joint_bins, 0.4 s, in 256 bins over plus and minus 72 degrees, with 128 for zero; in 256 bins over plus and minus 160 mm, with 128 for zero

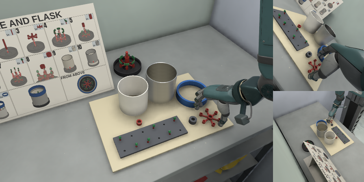R joints -6 58 143 -59 -3, 383 49 45, 1 -3 -100, 99 14 0, 69, tips 15 5 125, 21 89 126, 5 89 125. Torso joints 817. Base. Camera 131 447 573, 61 -34 -72, -50 -87 -1

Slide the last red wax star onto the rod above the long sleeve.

128 135 124 125 128 184 128 128 128 128 128 128 128 128 128 128 128 128 128
